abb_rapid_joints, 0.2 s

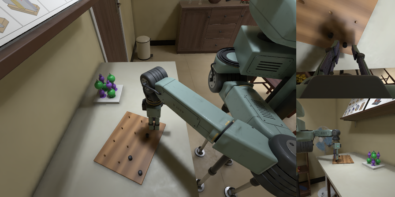R joints -105 99 77 138 74 92 135, 484 173 59, 0 0 -100, 17 -98 0, 36. Torso joints 600. Base. Camera 392 511 583, 22 -65 -72, -96 -28 -4
MoveAbsJ [-104.7,99.2,76.8,138.3,74.0,91.6,135.1], vmax, fine, tool0;
g_MoveTo 35.9;
Set_torso [600.5];
Set_base [0.0,0.0,0.0];

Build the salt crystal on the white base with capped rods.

MoveAbsJ [-104.9,99.2,77.0,138.4,74.1,91.7,135.2], vmax, fine, tool0;
Set_base [-0.1,0.0,0.0];
